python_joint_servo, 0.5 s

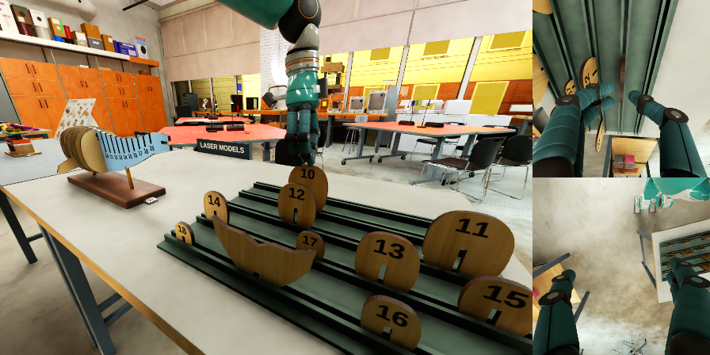R joints 19 147 19 88 -30 109 111, 291 -329 1332, 0 0 -100, 0 100 0, 126, tips 0 -75 146, 12 74 147, -12 74 147. L joints 114 68 -111 89 -59 65 43, 517 250 971, -1 -16 -99, 98 18 -4, 19, tips 0 19 145, 12 -18 146, -12 -17 147. Torso joints 472. Base. Head 41 20. Camera 178 61 1064, 71 62 -34, 66 -75 0
right.servo_j([0.334, 2.562, 0.331, 1.530, -0.530, 1.905, 1.935])
right.gripper.move(0.126)
right.move_thumb(0.000, -0.075, 0.146)
right.move_index(0.012, 0.074, 0.147)
right.move_middle(-0.012, 0.074, 0.147)
left.servo_j([1.997, 1.179, -1.943, 1.557, -1.022, 1.129, 0.749])
left.gripper.move(0.019)
left.move_thumb(0.000, 0.019, 0.145)
left.move_index(0.012, -0.018, 0.146)
left.move_middle(-0.012, -0.017, 0.147)
torso.move(0.472)
base.move(0.000, 0.000, 0.000)
head.move(0.719, 0.349)

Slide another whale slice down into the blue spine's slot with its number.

left.servo_j([1.966, 1.168, -1.948, 1.559, -1.039, 1.094, 0.752])
left.gripper.move(0.006)
left.move_thumb(0.000, 0.012, 0.145)
left.move_index(0.012, -0.011, 0.146)
left.move_middle(-0.012, -0.008, 0.147)
head.move(0.718, 0.349)
